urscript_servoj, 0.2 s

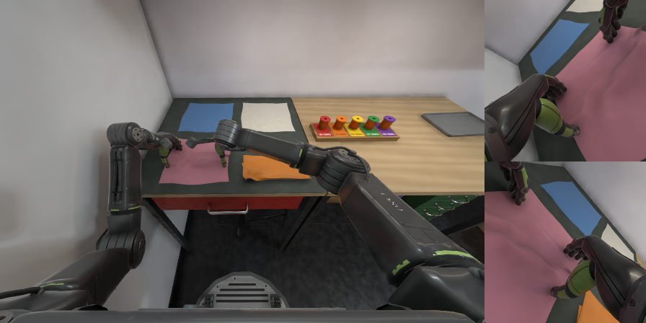R joints 70 6 -79 79 -144 74 -120, 559 80 835, 2 0 -100, 97 24 2, 75, tips 15 2 124, 22 92 126, 4 92 125, -13 92 121, -28 94 107. L joints 30 14 4 98 23 -91 -13, 556 272 836, 3 0 -100, -97 24 -3, 76, tips 15 -1 125, 21 -93 125, 4 -92 125, -13 -93 122, -28 -93 108. Torso joints 358. Base. Head 0 49. Camera 100 1 1324, 66 0 -75, 0 -100 0
servoj([1.2242, 0.0974, -1.3729, 1.3769, -2.5110, 1.2915, -2.0999]) # right
rq_move(55) # right
set_thumb([0.015, 0.002, 0.124]) # right
set_index([0.022, 0.092, 0.126]) # right
set_middle([0.004, 0.092, 0.125]) # right
set_ring([-0.013, 0.092, 0.121]) # right
set_little([-0.028, 0.094, 0.107]) # right
servoj([0.5283, 0.2504, 0.0613, 1.7101, 0.4040, -1.5931, -0.2197]) # left
rq_move(53) # left
set_thumb([0.015, -0.001, 0.125]) # left
set_index([0.021, -0.093, 0.125]) # left
set_middle([0.004, -0.092, 0.125]) # left
set_ring([-0.013, -0.093, 0.122]) # left
set_little([-0.028, -0.093, 0.108]) # left
set_torso([0.358])
set_base([0.000, 0.000, 0.0000])
set_head([-0.0010, 0.8498])

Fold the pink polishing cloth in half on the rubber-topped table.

servoj([1.2210, 0.0985, -1.3762, 1.3790, -2.5176, 1.2884, -2.0961]) # right
rq_move(52) # right
set_thumb([0.015, 0.001, 0.124]) # right
set_index([0.021, 0.091, 0.126]) # right
set_ring([-0.013, 0.089, 0.121]) # right
set_little([-0.028, 0.091, 0.108]) # right
servoj([0.5176, 0.2495, 0.0646, 1.7114, 0.4055, -1.5813, -0.2235]) # left
rq_move(59) # left
set_thumb([0.016, -0.003, 0.125]) # left
set_index([0.021, -0.090, 0.125]) # left
set_middle([0.004, -0.090, 0.125]) # left
set_ring([-0.013, -0.091, 0.122]) # left
set_little([-0.028, -0.092, 0.108]) # left
set_base([0.000, 0.000, -0.0005])
